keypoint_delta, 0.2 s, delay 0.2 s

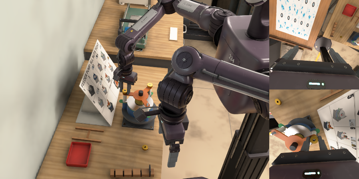R -10 1061 1194, 0 100 1, -92 0 40, 29. L 118 704 560, 0 100 0, -14 0 99, 110. Base. Camera 1245, 2 66 75, 100 -4 0

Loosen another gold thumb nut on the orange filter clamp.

R500500501475499520524500478 L500500500 B500500500
